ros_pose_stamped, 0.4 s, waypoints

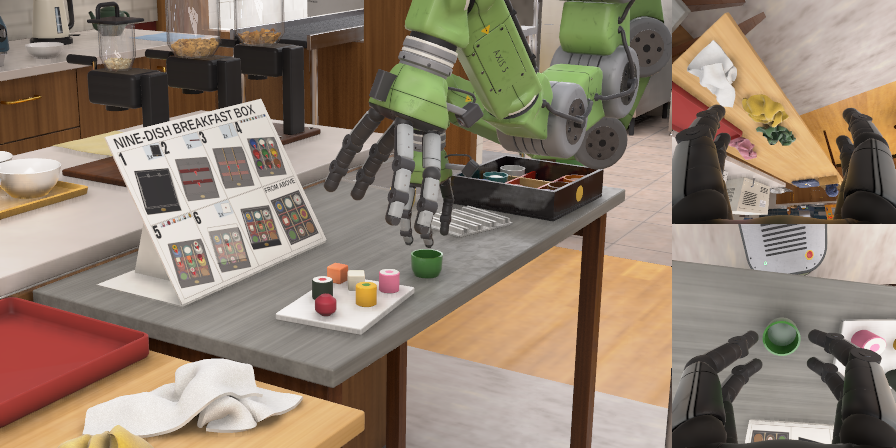R 363 -51 78, 0 0 -100, 13 99 0, 55, tips 19 -36 147, 18 35 147, -18 36 147, -18 -35 147. L 254 633 322, 27 26 -93, -69 72 0, 126, tips 18 74 147, 18 -74 147, -18 -74 147, -18 74 147. Base. Camera -78 1765 642, 30 -91 -28, -95 -32 0
right_pose: {position: {x: 0.3626, y: -0.0508, z: 0.0783}, orientation: {x: -0.066, y: -0.998, z: 0.001, w: 0.002}}
right_gripper: {position: 0.0550}
right_thumb: {thumb_x: 0.0189, thumb_y: -0.0358, thumb_z: 0.1465}
right_index: {index_x: 0.0184, index_y: 0.0353, index_z: 0.1466}
right_middle: {middle_x: -0.0184, middle_y: 0.0358, middle_z: 0.1467}
right_ring: {ring_x: -0.0184, ring_y: -0.0351, ring_z: 0.1466}
left_pose: {position: {x: 0.2540, y: 0.6335, z: 0.3218}, orientation: {x: -0.368, y: 0.910, z: 0.071, w: 0.178}}
left_gripper: {position: 0.1261}
left_thumb: {thumb_x: 0.0184, thumb_y: 0.0740, thumb_z: 0.1466}
left_index: {index_x: 0.0184, index_y: -0.0741, index_z: 0.1465}
left_middle: {middle_x: -0.0184, middle_y: -0.0741, middle_z: 0.1465}
left_ring: {ring_x: -0.0184, ring_y: 0.0741, ring_z: 0.1465}
base: {forward: 0.0000, left: 0.0000, turn_left: 0.000}

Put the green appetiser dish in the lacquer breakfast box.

right_pose: {position: {x: 0.3630, y: -0.0543, z: 0.0401}, orientation: {x: -0.066, y: -0.998, z: 0.000, w: -0.001}}
right_gripper: {position: 0.0555}
right_thumb: {thumb_x: 0.0189, thumb_y: -0.0360, thumb_z: 0.1466}
right_index: {index_x: 0.0184, index_y: 0.0356, index_z: 0.1466}
right_middle: {middle_x: -0.0184, middle_y: 0.0361, middle_z: 0.1468}
right_ring: {ring_x: -0.0184, ring_y: -0.0352, ring_z: 0.1466}
left_pose: {position: {x: 0.2544, y: 0.6336, z: 0.3217}, orientation: {x: -0.368, y: 0.910, z: 0.071, w: 0.178}}
base: {forward: 0.0000, left: -0.0001, turn_left: 0.000}
